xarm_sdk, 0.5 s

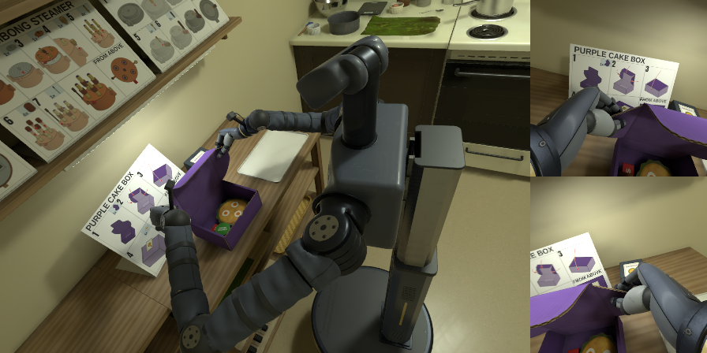R 592 -181 213, 44 60 -67, 81 -59 0, 0, tips 14 37 125, 21 51 126, 4 53 126, -13 56 121, -28 57 110. L 638 92 213, 21 -71 -67, -96 -28 -1, 0, tips 15 -40 125, 20 -52 124, 4 -53 125, -13 -53 122, -28 -53 109. Base. Camera -16 562 950, 36 -62 -70, -93 -31 -20
right.set_servo_cartesian([591.6, -180.9, 213.4, 179.7, -48.1, 54.0])
right.set_gripper_position(0)
right.move_thumb(14.2, 36.9, 124.9)
right.move_index(21.0, 50.8, 125.7)
right.move_middle(3.5, 53.0, 125.5)
right.move_ring(-12.7, 55.7, 121.4)
right.move_little(-27.7, 57.0, 110.0)
left.set_servo_cartesian([638.0, 92.3, 212.9, -179.2, -47.6, -74.5])
left.set_gripper_position(0)
left.move_thumb(14.9, -40.0, 124.6)
left.move_index(20.5, -52.2, 124.5)
left.move_middle(3.7, -52.6, 125.2)
left.move_ring(-12.5, -52.9, 122.0)
left.move_little(-28.4, -52.6, 109.4)
base.move(0.0, 0.0, 0.0)

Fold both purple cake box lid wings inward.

right.set_servo_cartesian([579.0, -160.7, 212.6, 179.9, -48.0, 27.4])
right.move_thumb(19.0, 67.4, 111.2)
right.move_index(19.1, 34.4, 118.6)
right.move_middle(4.2, 47.1, 121.6)
right.move_ring(-12.1, 51.4, 120.5)
right.move_little(-26.6, 53.0, 109.0)
left.set_servo_cartesian([620.6, 78.8, 212.9, -179.5, -47.5, -47.4])
left.move_thumb(18.7, -69.2, 110.8)
left.move_index(19.8, -40.0, 118.8)
left.move_middle(4.5, -43.6, 121.1)
left.move_ring(-12.1, -47.2, 120.1)
left.move_little(-27.3, -50.5, 108.6)
